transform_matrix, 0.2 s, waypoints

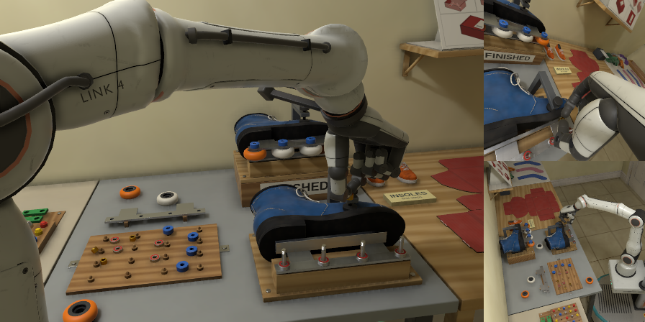R 557 -290 175, 1 0 -100, 85 -53 1, 0, tips 24 51 155, 27 79 157, 9 64 89, -15 61 79, -31 60 72. Base. Camera -110 -239 516, 90 20 -38, 19 -98 -5
matrix: 0.527 0.850 0.008 0.557 0.850 -0.527 0.003 -0.290 0.007 0.005 -1.000 0.175; gripper: 0.000; thumb: 0.024 0.051 0.155; index: 0.027 0.079 0.157; middle: 0.009 0.064 0.089; ring: -0.015 0.061 0.079; little: -0.031 0.060 0.072
base: 0.000 0.000 0.000

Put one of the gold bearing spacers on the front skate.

matrix: 0.617 0.787 0.006 0.552 0.787 -0.617 -0.005 -0.337 0.000 0.008 -1.000 0.155; thumb: 0.025 0.061 0.151; index: 0.028 0.069 0.153; ring: -0.015 0.062 0.079
